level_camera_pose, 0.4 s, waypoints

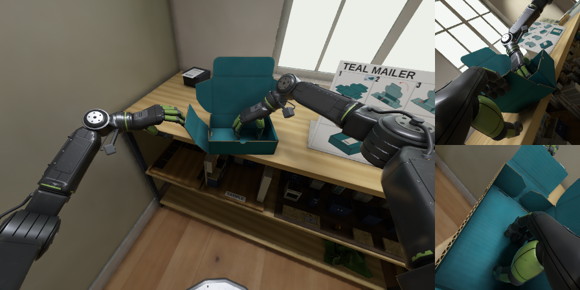R 118 435 499, 0 100 1, -100 0 6, 53, tips 15 13 124, 21 82 125, 4 81 125, -13 83 121, -28 85 109. L -141 372 459, 62 72 32, -73 67 -10, 56, tips 15 -11 124, 21 -83 125, 4 -82 125, -13 -83 122, -28 -85 109. Base. Camera 1312, 0 69 72, 100 0 0
R530609375500600501400500506053t500500500i500500500m500500500r500500500l500500500 L465593365562572532427567490056t500500500i500500500m500500500r500500500l500500500 B500500500

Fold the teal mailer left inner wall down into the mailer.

R530613374500600500400500506054l500499500 L480587369559573535424564494059t500502500i500498500m500497500r500498500l500498500
